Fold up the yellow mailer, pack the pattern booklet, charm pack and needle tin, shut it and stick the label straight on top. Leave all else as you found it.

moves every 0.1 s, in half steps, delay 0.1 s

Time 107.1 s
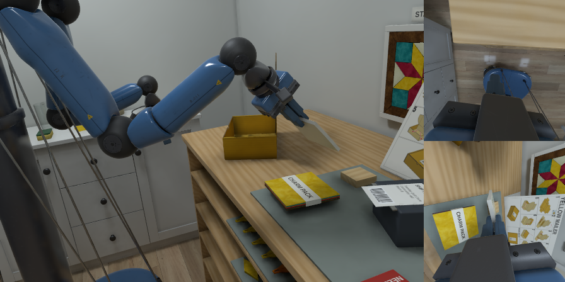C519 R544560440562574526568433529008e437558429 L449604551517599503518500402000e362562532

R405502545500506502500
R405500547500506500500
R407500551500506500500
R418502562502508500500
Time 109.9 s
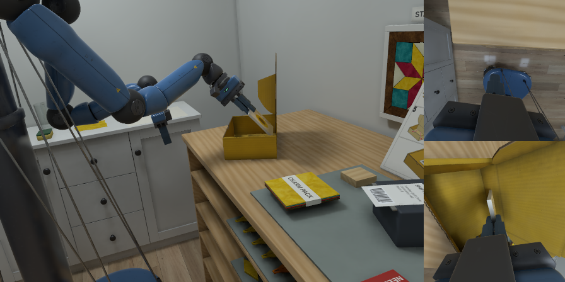C519 R530576522566574487573433486008e439547471 L449604551517599503518500402000e362562532

R504540498500500500522
R504520500
R504508500500500502527
R502506500503500508500
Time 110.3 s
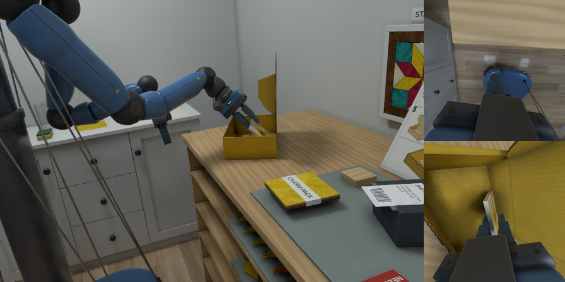C519 R531585521566574487573433486015e439547470 L449604551517599503518500402000e362562532

R502510500503500516537
R500514500503500520500
R500518500506498522523
R500524500506498524500
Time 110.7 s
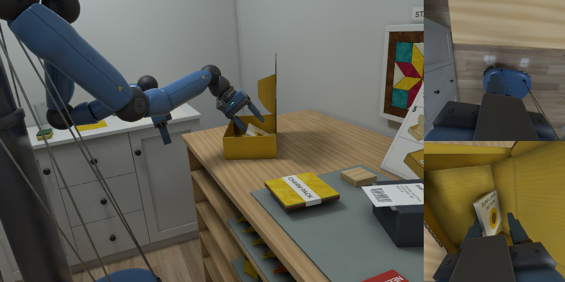C519 R532588521558581488579441484059e442545471 L449604551517599503518500402000e362562532

R500526498504500526515
R500530500504500526500
R500532500506500524503
R502528500506500522500
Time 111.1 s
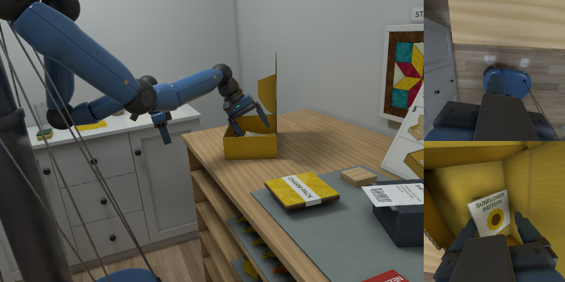C519 R532595521539592492590460483090e450539473 L449604551517599503518500402000e362562532

R500522500503500520500
R492512501503500514500
R484506503
R486502501500500502500
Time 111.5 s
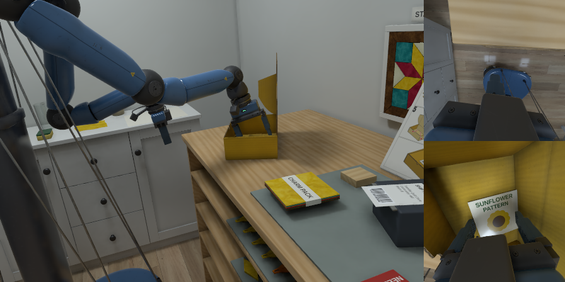C519 R531599521528596494594472482090e453536473 L449604551517599503518500402000e362562532

hold
hold
hold
R492470503
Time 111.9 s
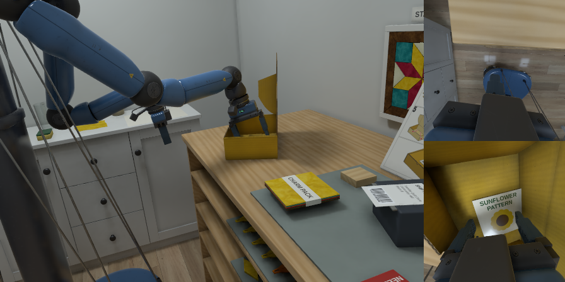C519 R529599521527596494594472482090e452536473 L449604551517599503518500402000e362562532

R482436503
R474412504
R472404498500500500460
R480420467500496496460
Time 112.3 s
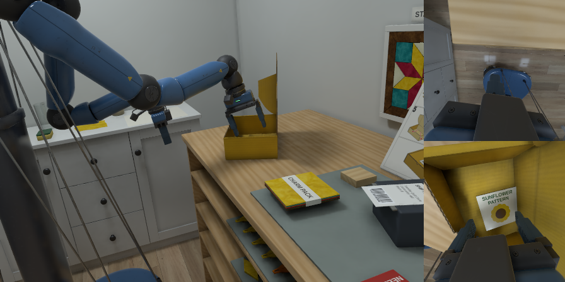C519 R525585522527596495594472482090e449539473 L449604551517599503518500402000e362562532

R491446430499492492460
R501472404499490488500
R506486393499488486461
R508492389499488488500
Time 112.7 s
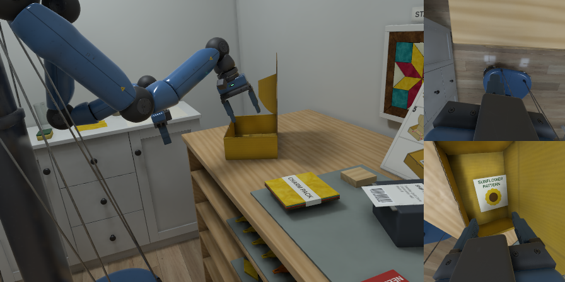C519 R524574507535594497593465488062e443549461 L449604551517599503518500402000e362562532

R508492389499490488500
R508496391499490486500
R506498391499488486500
R506504391499488486500
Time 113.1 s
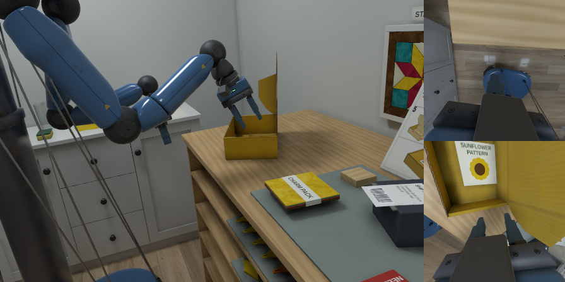C519 R525573482544590501590456496044e435557447 L449604551517599503518500402000e362562532

R508510393499488486500
R506518393499488486500
R507522395499490486500
R507526397499490486500
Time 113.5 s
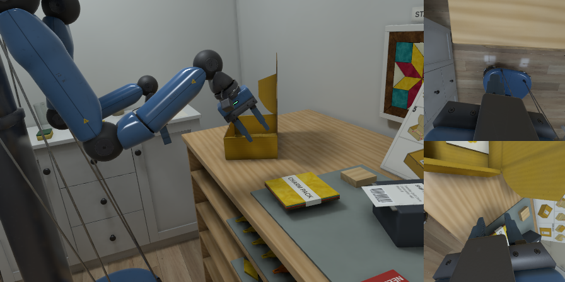C519 R527576458553585506585447504044e425561436 L449604551517599503518500402000e362562532

R507530397499488486500
R507530397499488486500
R507530397501490486500
R505532399501490486500
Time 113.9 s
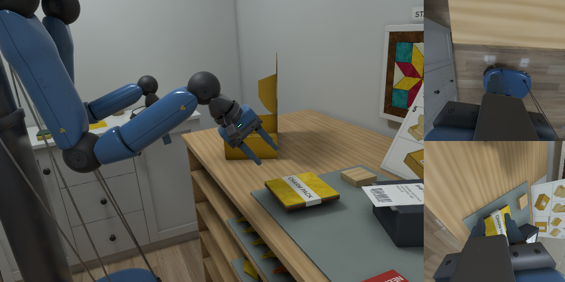C519 R528581438560580510579439511044e419563431 L449604551517599503518500402000e362562532

R505530405499490488500
R504516442
hold
R500500500498500498500
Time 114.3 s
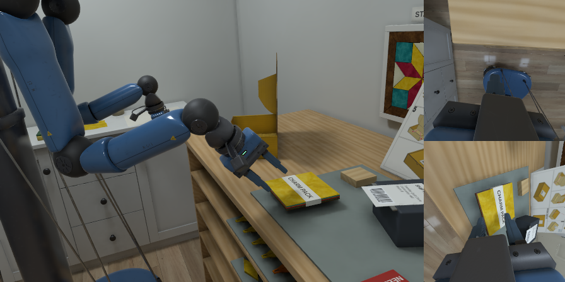C519 R529587419565574515573433516044e416563428 L449604551517599503518500402000e362562532

hold
R498498500500500500500
R500498500
R502504500
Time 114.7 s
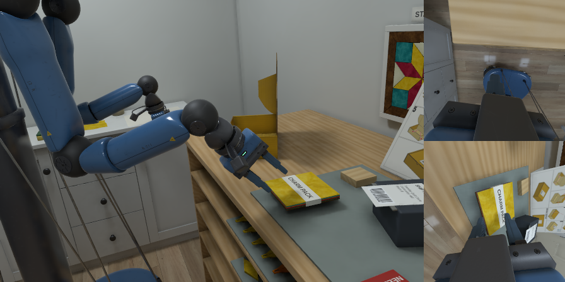C519 R529587419565574514572433516044e415563428 L449604551517599503518500402000e362562532

R504524502
R508542503
R514542505
R518532505
